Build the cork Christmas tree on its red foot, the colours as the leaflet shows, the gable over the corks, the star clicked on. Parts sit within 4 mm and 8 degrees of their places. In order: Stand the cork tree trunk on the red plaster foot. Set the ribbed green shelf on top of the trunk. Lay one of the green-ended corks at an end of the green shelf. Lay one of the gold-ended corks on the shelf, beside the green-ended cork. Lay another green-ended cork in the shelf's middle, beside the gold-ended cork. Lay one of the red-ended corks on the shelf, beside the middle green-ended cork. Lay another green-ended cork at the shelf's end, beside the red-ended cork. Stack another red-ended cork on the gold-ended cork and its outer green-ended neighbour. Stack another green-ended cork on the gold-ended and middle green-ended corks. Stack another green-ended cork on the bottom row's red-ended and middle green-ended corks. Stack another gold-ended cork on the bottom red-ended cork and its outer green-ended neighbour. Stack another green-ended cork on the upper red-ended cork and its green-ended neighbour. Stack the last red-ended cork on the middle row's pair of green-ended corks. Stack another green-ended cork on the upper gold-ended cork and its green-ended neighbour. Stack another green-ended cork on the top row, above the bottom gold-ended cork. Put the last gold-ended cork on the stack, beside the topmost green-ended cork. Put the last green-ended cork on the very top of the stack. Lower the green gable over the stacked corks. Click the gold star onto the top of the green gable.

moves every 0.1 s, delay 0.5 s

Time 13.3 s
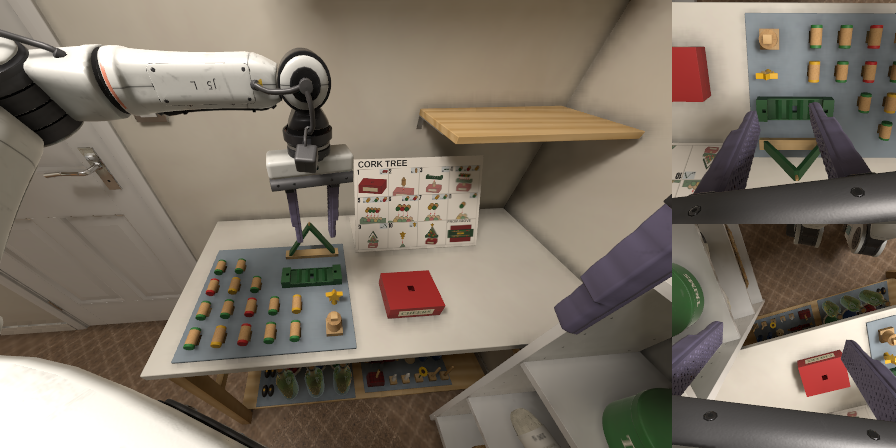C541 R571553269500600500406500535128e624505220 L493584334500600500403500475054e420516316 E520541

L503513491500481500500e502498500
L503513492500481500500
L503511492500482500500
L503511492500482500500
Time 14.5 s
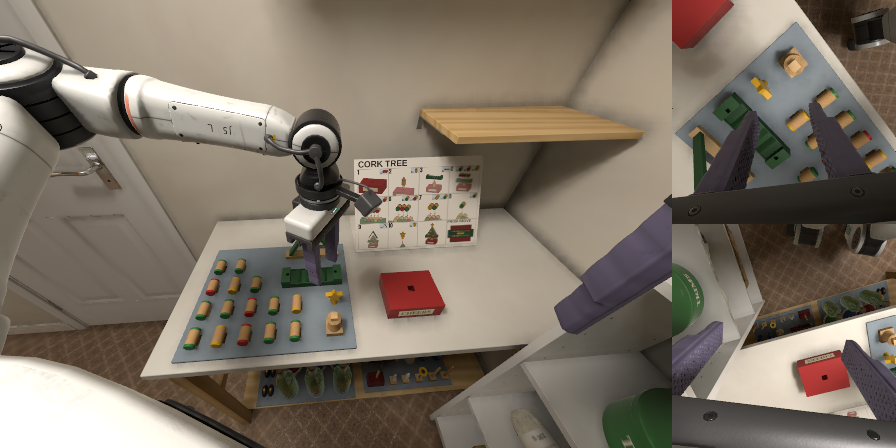C541 R571553269500600500406500535128e624505220 L497599323500600500459500409054e424517318 E520541

L502509495500482500500
L504515491500487500500
L505523487500492500500
L505524488500496500500
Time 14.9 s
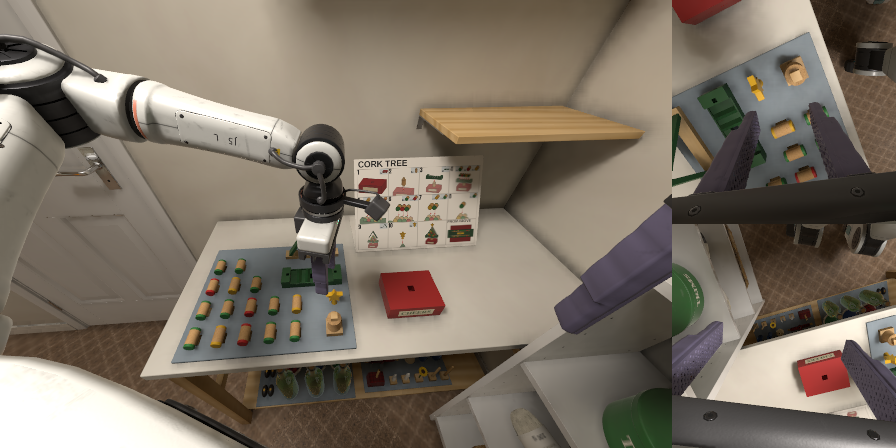C541 R571553269500600500406500535128e624505220 L498602321500600500483500401054e425517318 E520541

L503519491
L501511495
hold
hold
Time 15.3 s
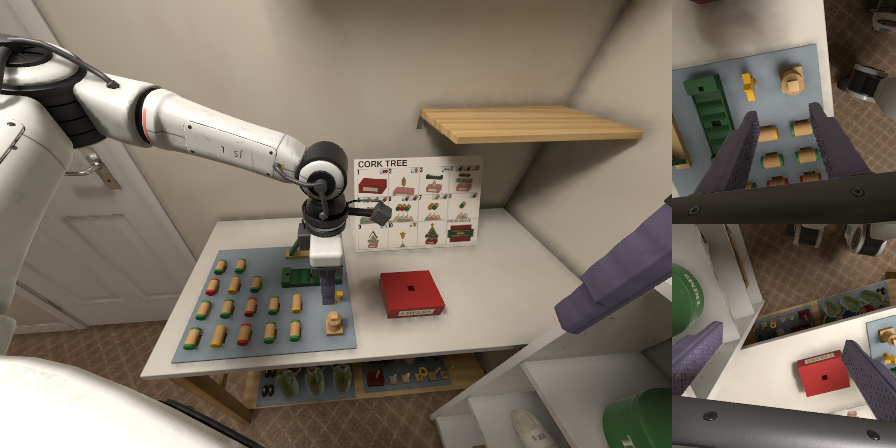C541 R571553269500600500406500535128e624505220 L499608318500600500506500400054e427517319 E520541

hold
L502509500
L503520500
L504527501500501499500
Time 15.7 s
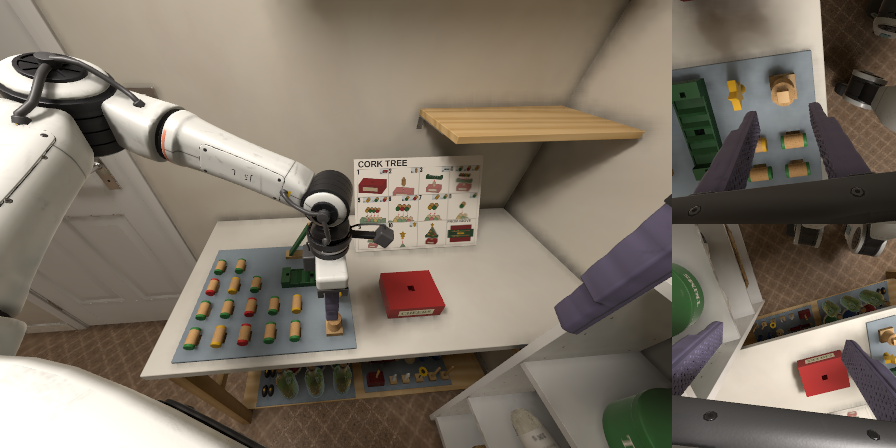C541 R571553269500600500406500535128e624505220 L500615315500600500508500400054e431520320 E520541

L504530501
L502532500e511513504
L501532500e510514504
L500527500
L500521500
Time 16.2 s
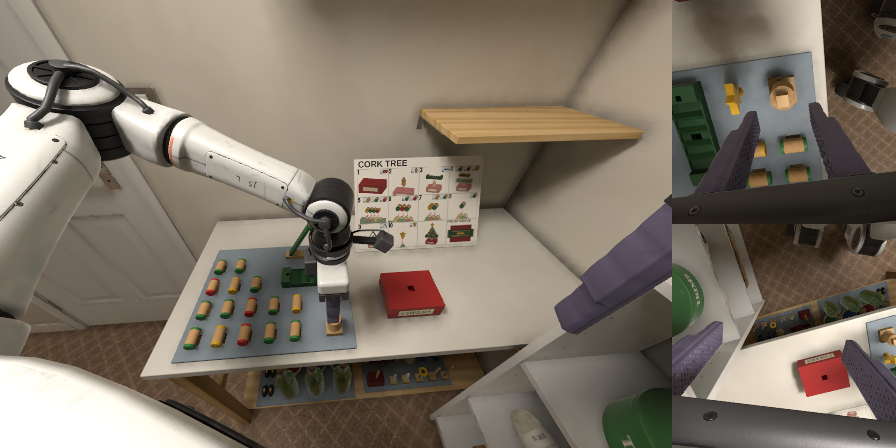C541 R571553269500600500406500535128e624505220 L501619315499600500508500400054e432523321 E520541

L500511500
L500503500
hold
L500500500500500500467
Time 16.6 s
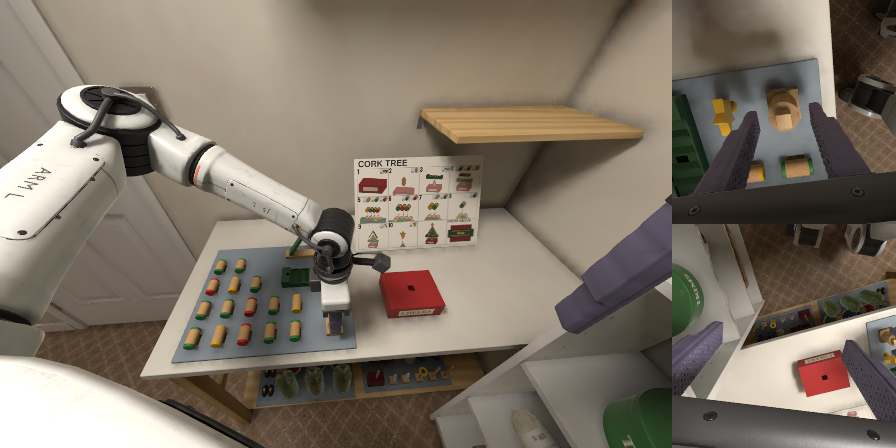C541 R571553269500600500406500535128e624505220 L502633315500600500507500400054e436529323 E520541

hold
hold
hold
hold
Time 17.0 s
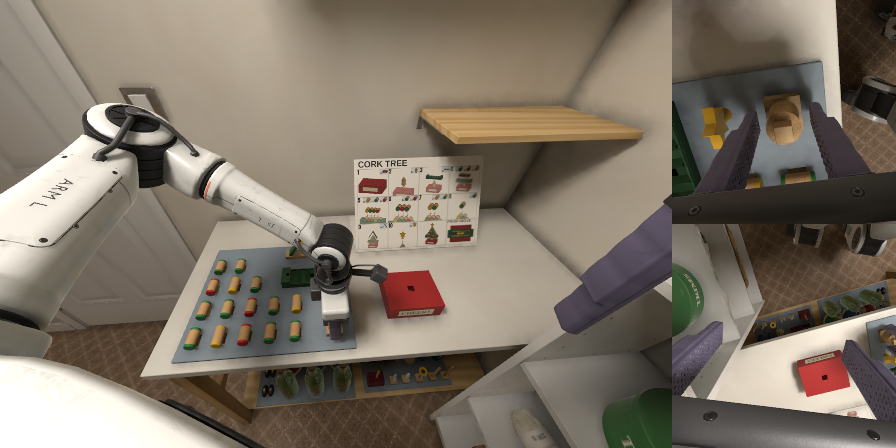C541 R571553269500600500406500535128e624505220 L502639315501600500507500400054e438533324 E520541

hold
hold
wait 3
L500492500
L501483501
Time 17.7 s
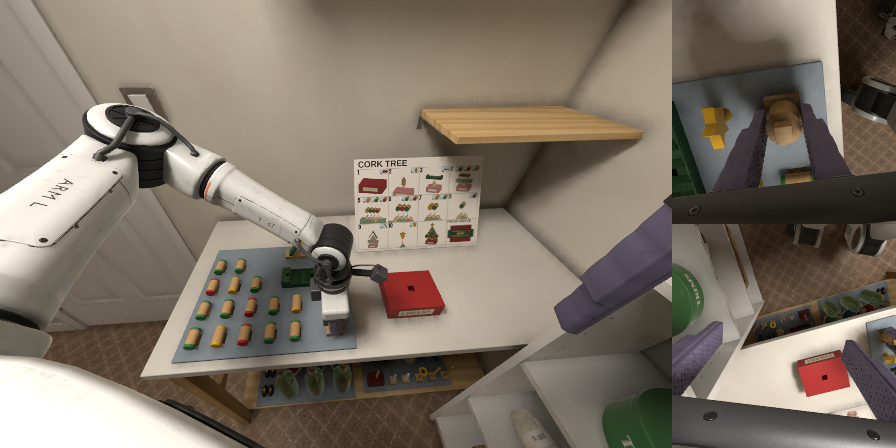C541 R571553269500600500406500535128e624505220 L502639315501600500507500400032e438533324 E520541

L508478504
L518478507
L532481513
L543485518
L549490521
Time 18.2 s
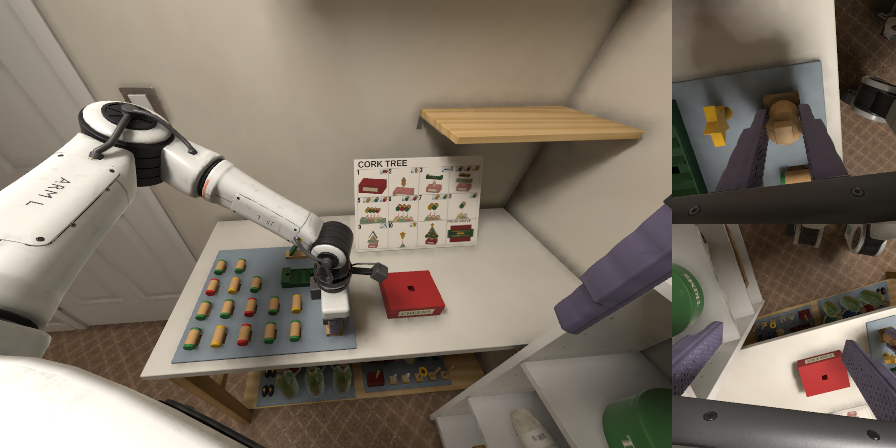C541 R571553269500600500406500535128e624505220 L502636315501600500507500400032e437532324 E520541

L551492522
L551494521501499499500
L550496521
L548498521
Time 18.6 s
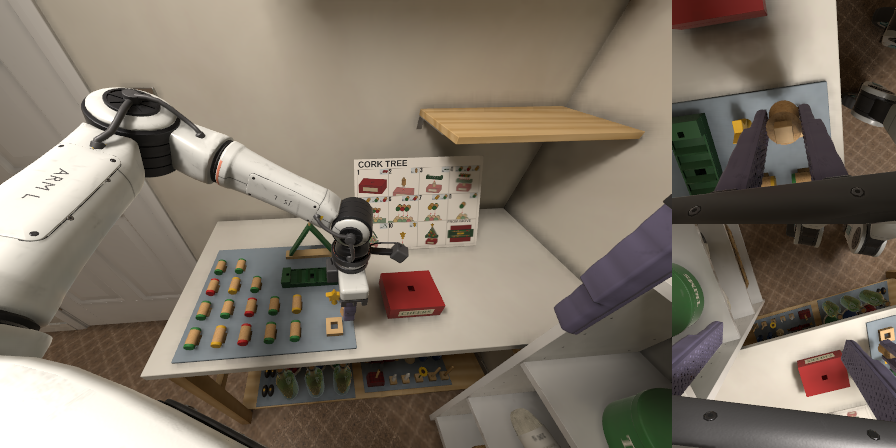C541 R571553269500600500406500535128e624505220 L515627320500600499507499400032e446529324 E520541

L545500520
L533505515
L520508510
L509506506
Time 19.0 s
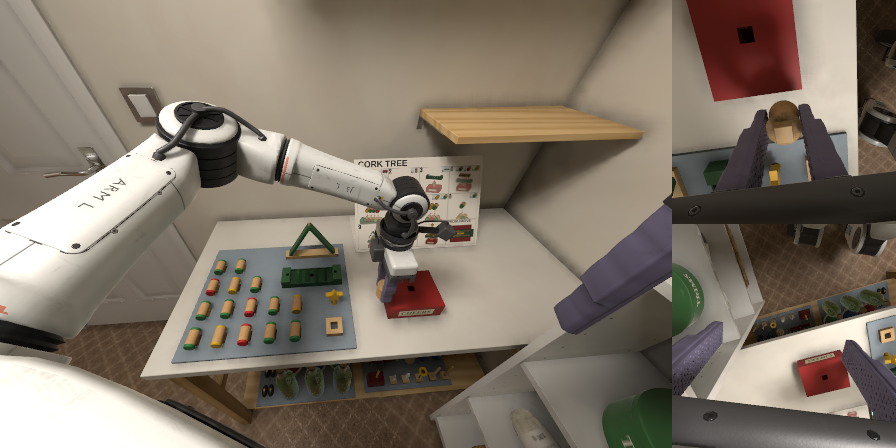C541 R571553269500600500406500535128e624505220 L535624328500600499508499400032e461532322 E520541

hold
hold
hold
L502503501
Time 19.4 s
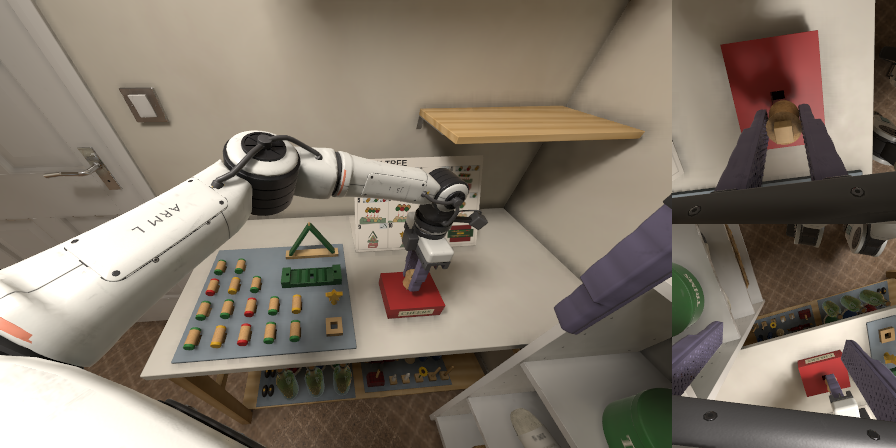C541 R571553269500600500406500535128e624505220 L552625335500600499508499400032e482540315 E520541

L503506501
L502509500
L500509500
hold
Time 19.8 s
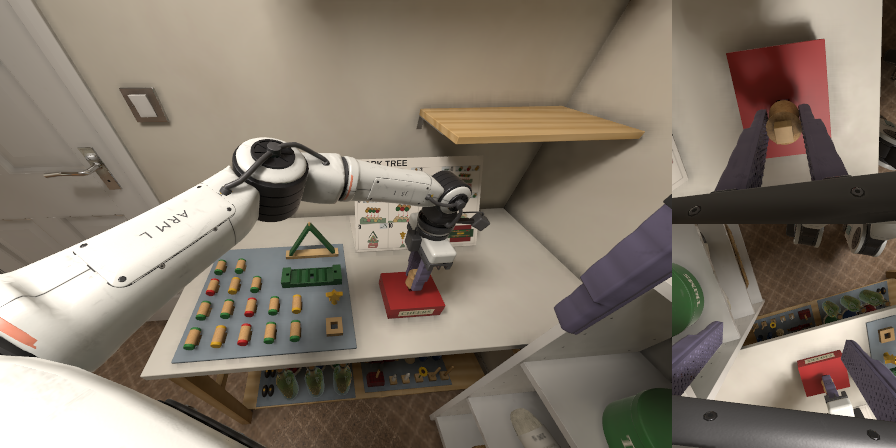C541 R571553269500600500406500535128e624505220 L553626336501600500508500400032e482540315 E520541

hold
L500500500
hold
L500501500
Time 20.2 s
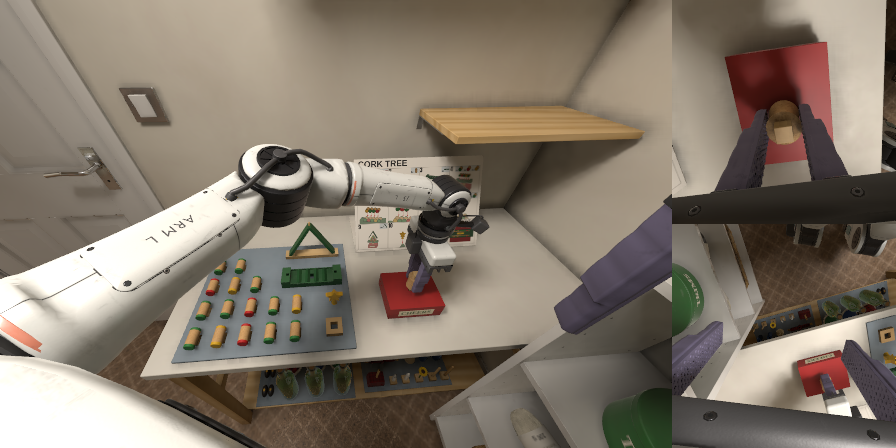C541 R571553269500600500406500535128e624505220 L553629336501600500508500400032e484542314 E520541

L500505500
L500508500500500500516
L500506500
hold
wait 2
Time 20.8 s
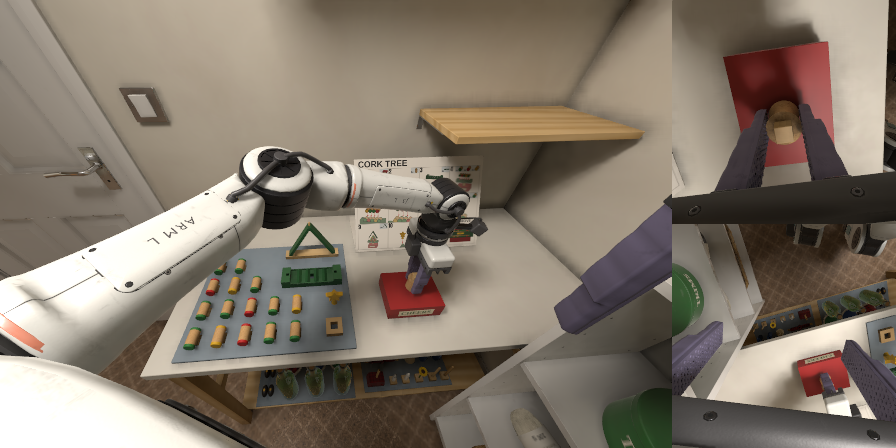C541 R571553269500600500406500535128e624505220 L553630336501600500508500400032e484543314 E520541

hold
L500491501
L499481501
L496470501
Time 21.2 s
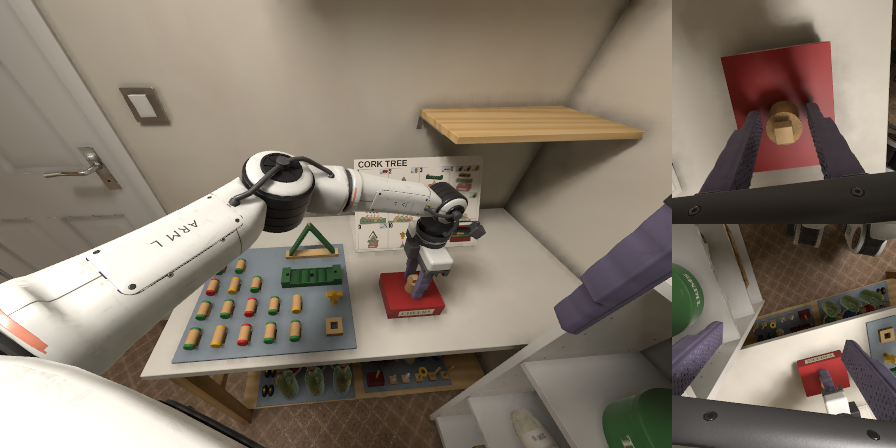C541 R571553269500600500406500535128e624505220 L553632336501600500508500400048e484544314 E520541

L490465502500500500524
L474475505e474478512
L458491509e461484516
L451502511e455490515
L450506511
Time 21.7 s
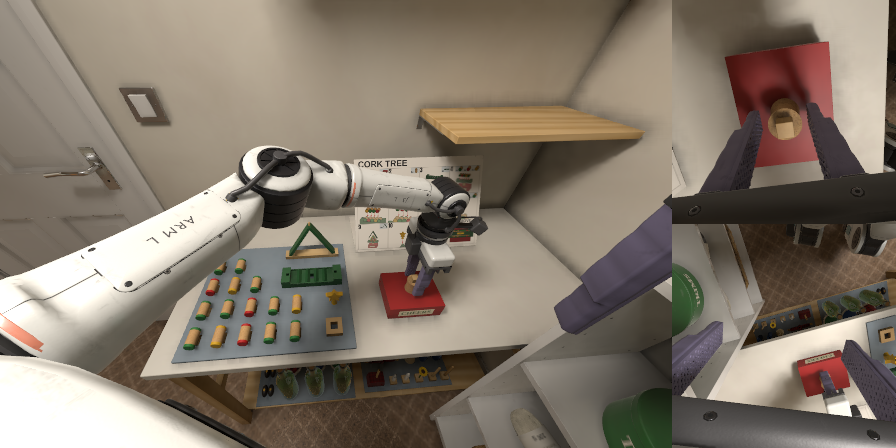C541 R571553269500600500406500535128e624505220 L553628336501600500508500400048e483542314 E520541

L451507511499500501500
L451509511
L451510510
L451510510
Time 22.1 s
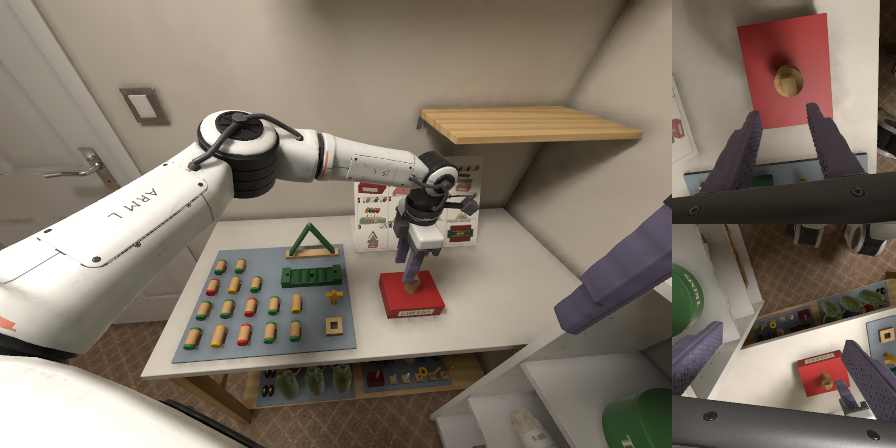C541 R571553269500600500406500535128e624505220 L540618339501600501508501400058e466532321 E520541

L452510511
L452511511e462500496
L454512510
L460511509
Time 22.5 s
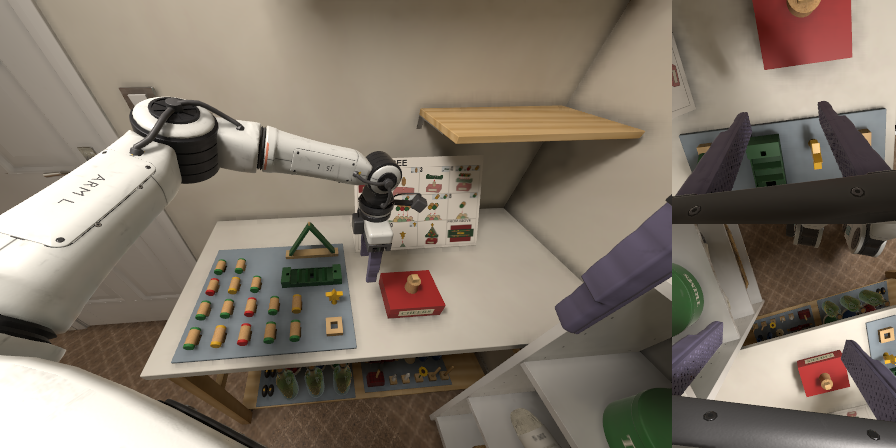C541 R571553269500600500406500535128e624505220 L518621344501600500508500400072e447531324 E520541

L471511506
L482510504
L491506502
hold
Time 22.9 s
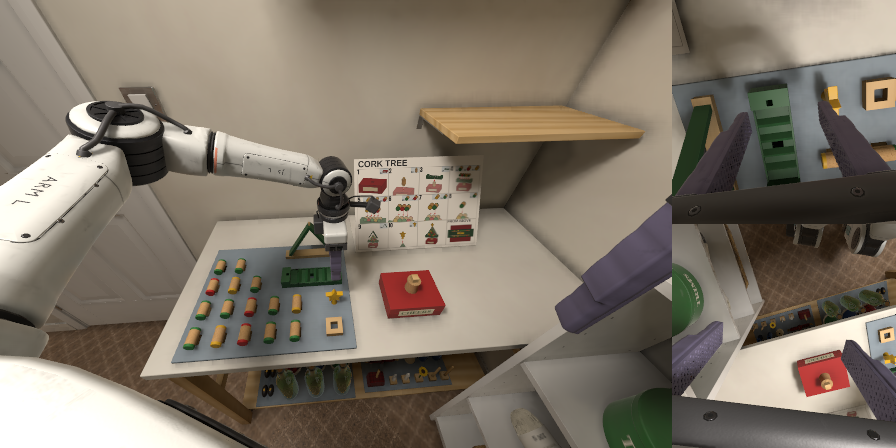C541 R571553269500600500406500535128e624505220 L500625348501600500508500400072e433532323 E520541

hold
hold
L501508500500501501500
L500516499
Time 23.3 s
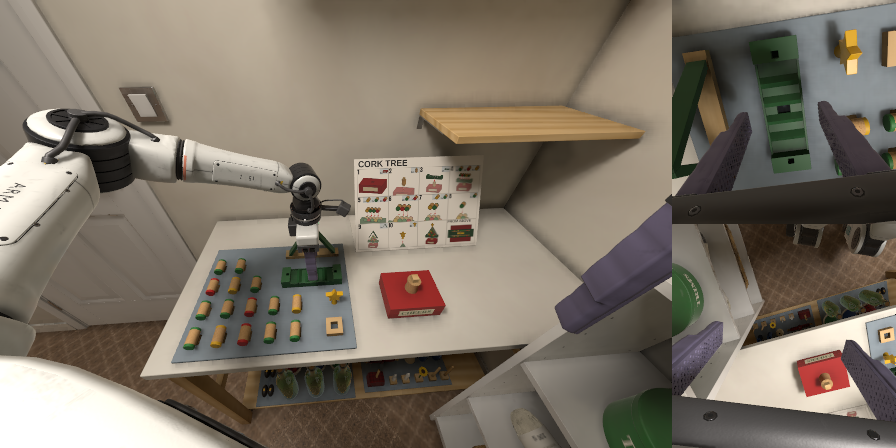C541 R571553269500600500406500535128e624505220 L487630351501600500508500400072e423534321 E520541

L500522499
L500524500
L500522500
L500516500
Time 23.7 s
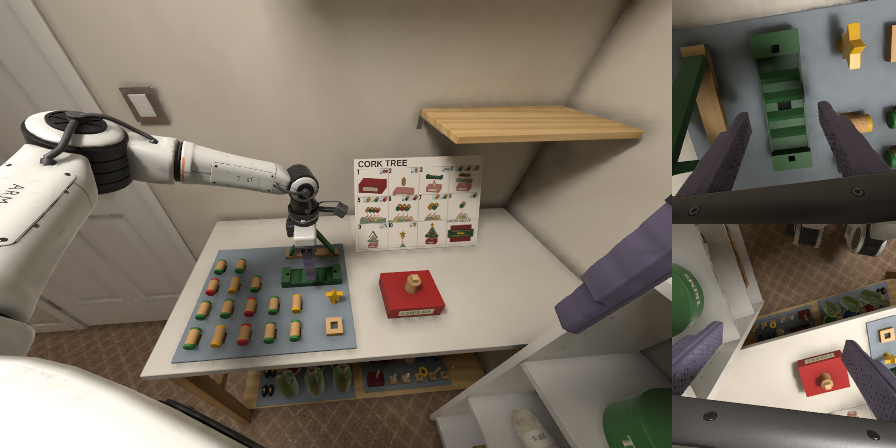C541 R571553269500600500406500535128e624505220 L486632352500600500507500400072e424535322 E520541

L500508500
hold
hold
L500500500501500500467
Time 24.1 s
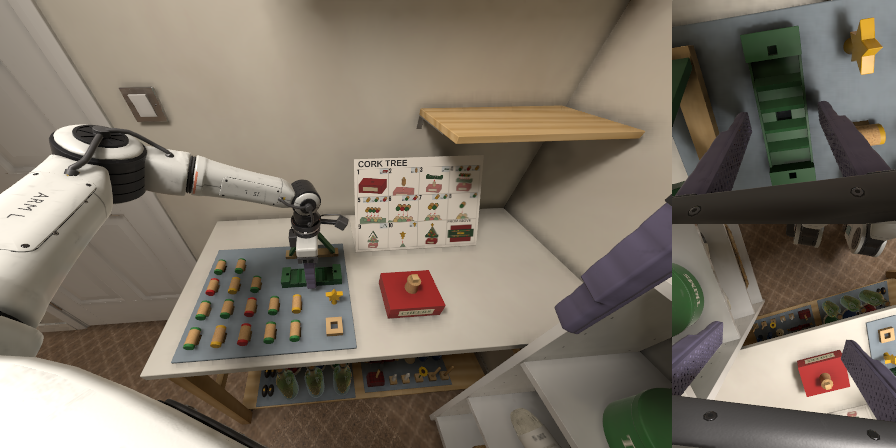C541 R571553269500600500406500535128e624505220 L486641351499600500507500400072e426540322 E520541

hold
L500500500500500500500
hold
hold
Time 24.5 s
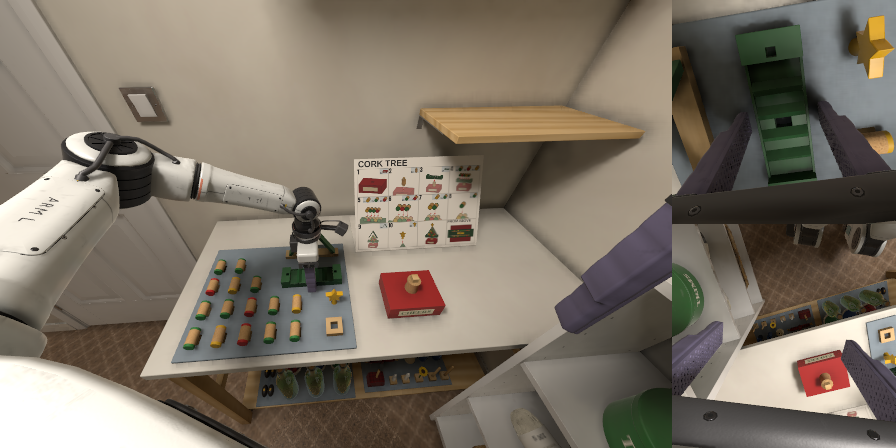C541 R571553269500600500406500535128e624505220 L486644351499600500507500400072e426541323 E520541

hold
L500500500
hold
hold
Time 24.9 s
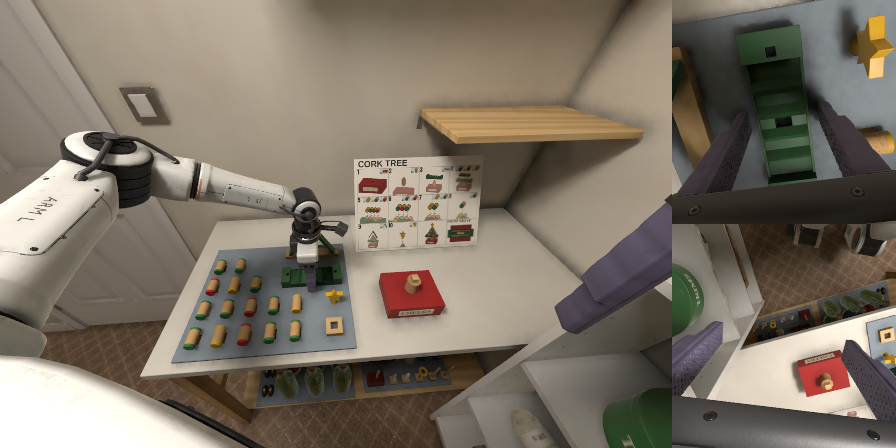C541 R571553269500600500406500535128e624505220 L486643351499600501507501400065e426541323 E520541

L501491500
L502481499
L509470498
L518463496e509481501
L530464494e518480502
L538470492e528486504
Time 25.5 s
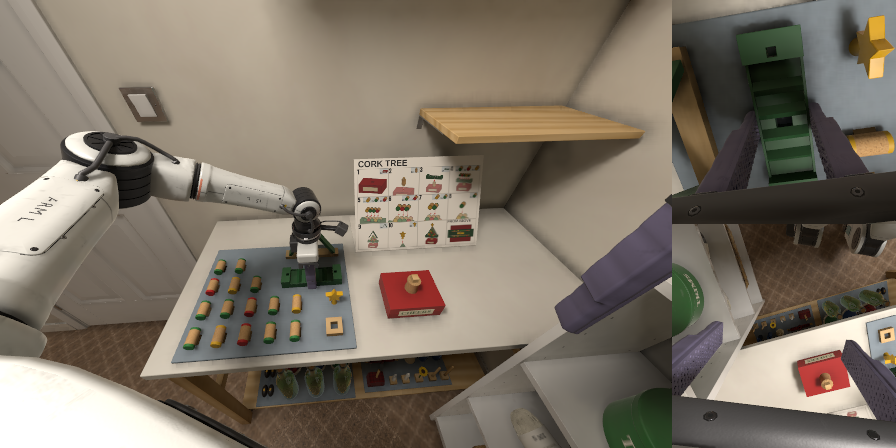C541 R571553269500600500406500535128e624505220 L486643351499600500507500400052e426541323 E520541

L543477491e534491504
L546481491e538493503
L547485489e539495501
L548488489
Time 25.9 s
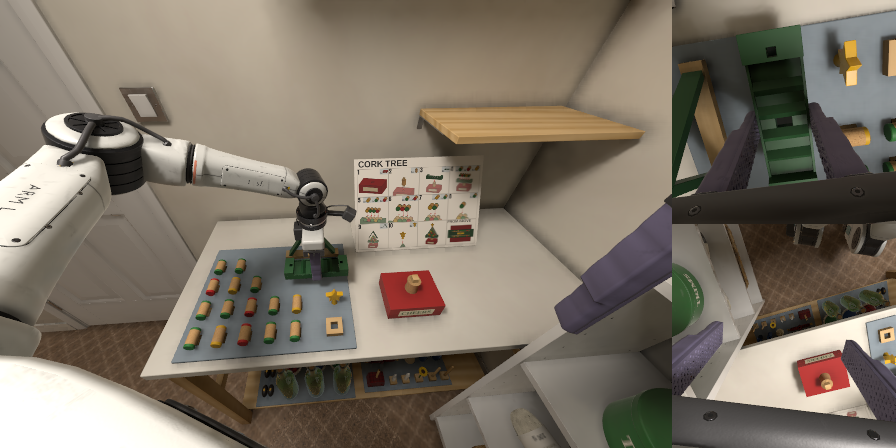C541 R571553269500600500406500535128e624505220 L492630350500600501507501400052e427535322 E520541

L549490490
L549491490
L549493489
L548495490
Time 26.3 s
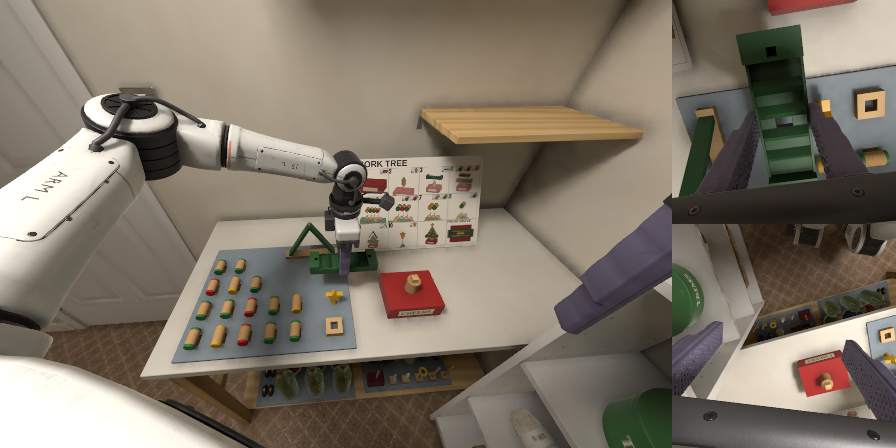C541 R571553269500600500406500535128e624505220 L511620346499600500507500400052e441530324 E520541

L546498490
L541502491
L529507494
L516510497
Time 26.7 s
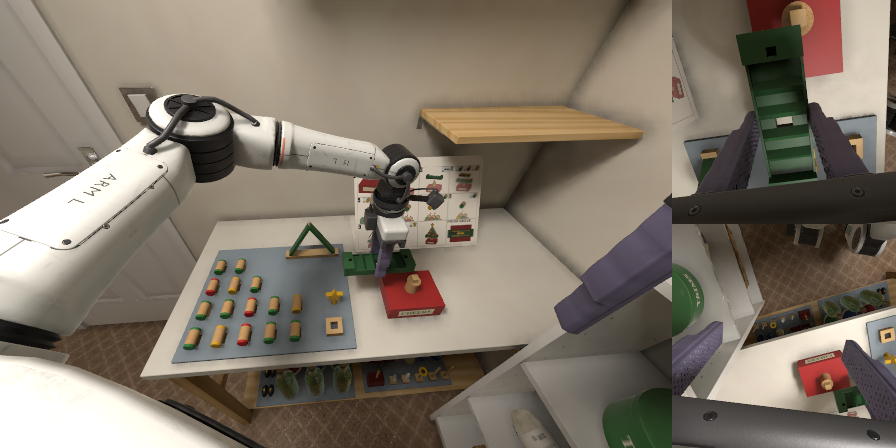C541 R571553269500600500406500535128e624505220 L535616340499600500507500400052e465531321 E520541

L506507500
hold
hold
L500500500
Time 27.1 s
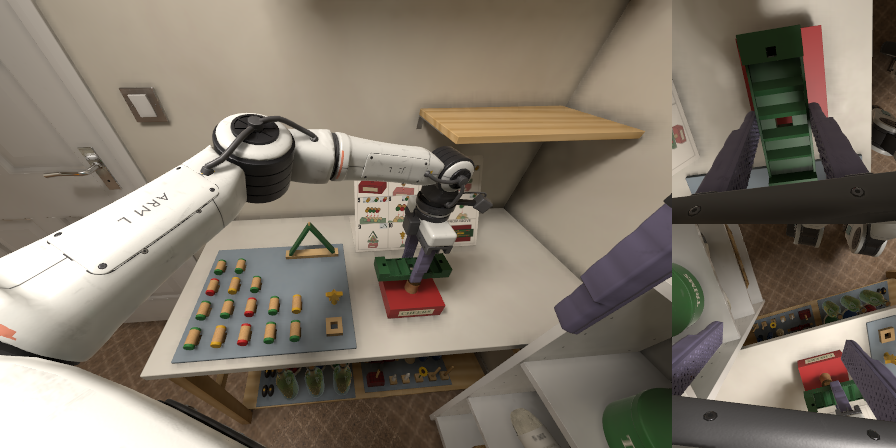C541 R571553269500600500406500535128e624505220 L551616337499600500507500400052e479534316 E520541

L500501500
L500503499
L499506499
L499508499
L500508500
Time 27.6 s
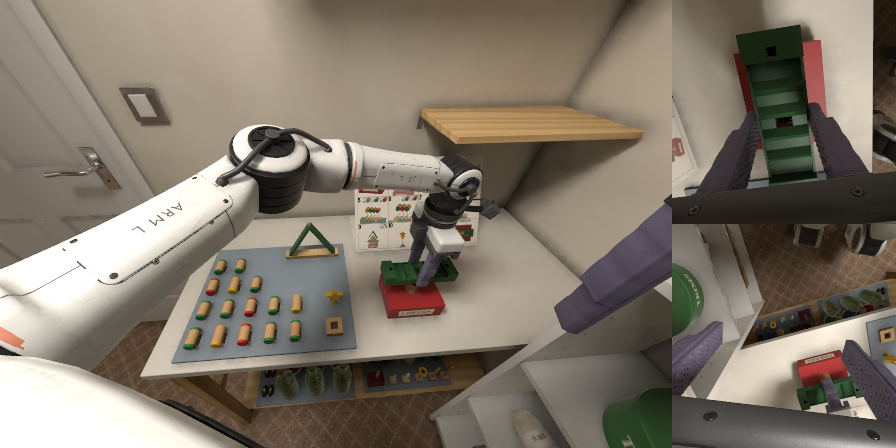C541 R571553269500600500406500535128e624505220 L553618336499600500507501400052e483536314 E520541

hold
L500501500
hold
hold
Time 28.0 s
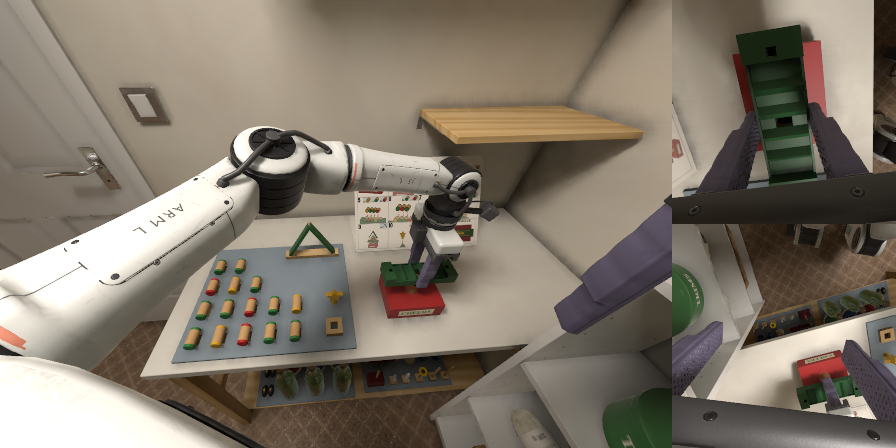C541 R571553269500600500406500535128e624505220 L553620336499600500507500400052e483537314 E520541

L500504501
L500509500499500500514
hold
L500502500
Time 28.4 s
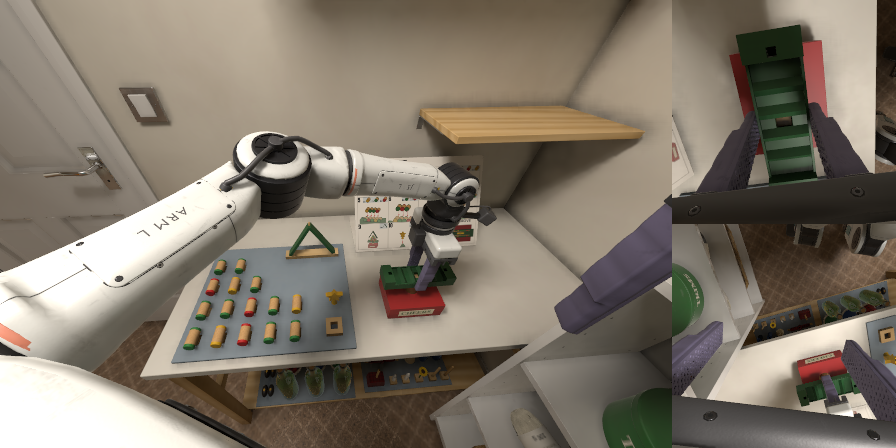C541 R571553269500600500406500535128e624505220 L553622336499600500507500400052e484538314 E520541

hold
hold
hold
hold
hold
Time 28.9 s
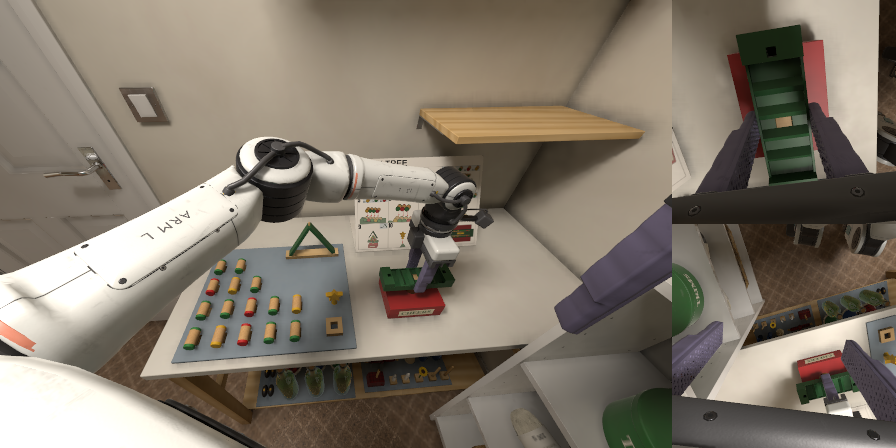C541 R571553269500600500406500535128e624505220 L553624336499600500507500400052e484540314 E520541

L500489500
L498478500
L487471496
L474471491500500500491e469471512
L460481487
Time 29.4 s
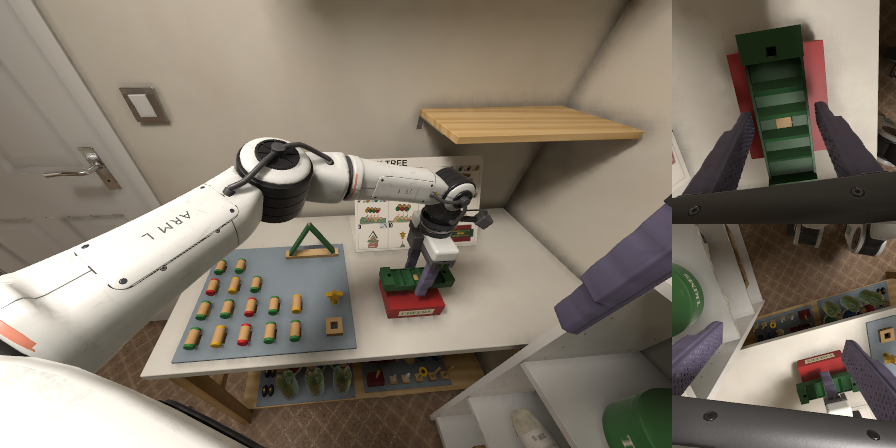C541 R571553269500600500406500535128e624505220 L553625336499600500507500400066e484540314 E520541

L450494484
L447505483
L447510482
L448513482
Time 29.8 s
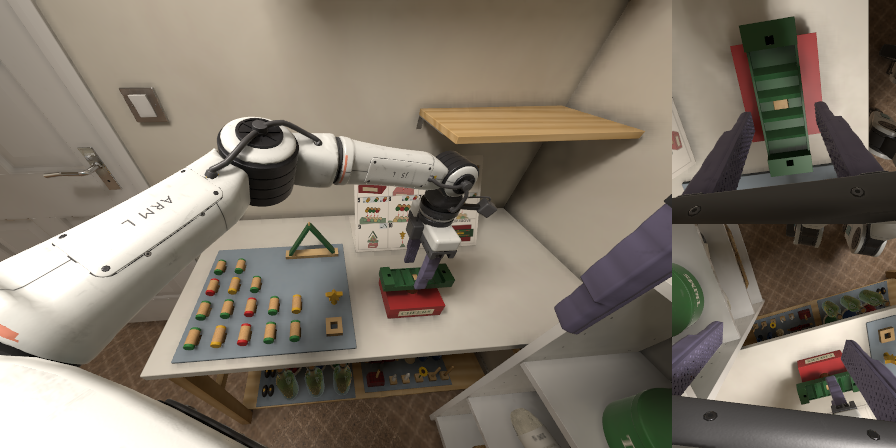C541 R571553269500600500406500535128e624505220 L548614334500600500507500400066e476531317 E520541

L448514483
L448514483499499501500
L448514482e456498495
L449515483
